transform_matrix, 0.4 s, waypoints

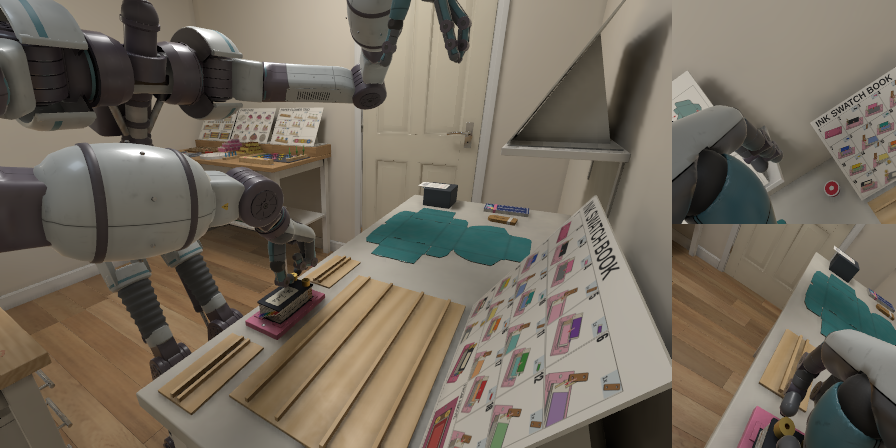R 493 9 50, 0 0 -100, 1 100 0, 8, tips 21 38 133, 30 77 135, 9 56 87. L 660 240 496, 0 0 -100, -100 0 0, 119, tips 22 14 152, 30 -130 154, 6 -130 154. Base. Camera 906 -455 412, -51 78 -36, 84 54 -2
right matrix: -1.000 0.010 -0.001 0.493 0.010 1.000 0.005 0.009 0.001 0.005 -1.000 0.050; gripper: 0.008; thumb: 0.021 0.038 0.133; index: 0.030 0.077 0.135; middle: 0.009 0.056 0.087
left matrix: 0.000 -1.000 -0.001 0.660 -1.000 0.000 -0.002 0.240 0.002 0.001 -1.000 0.496; gripper: 0.119; thumb: 0.022 0.014 0.152; index: 0.030 -0.130 0.154; middle: 0.006 -0.130 0.154
base: 0.000 0.000 0.000

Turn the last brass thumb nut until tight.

right matrix: -1.000 0.010 0.000 0.494 0.010 1.000 0.005 0.009 0.000 0.005 -1.000 0.050; gripper: 0.000; thumb: 0.015 0.049 0.132; index: 0.036 0.067 0.134
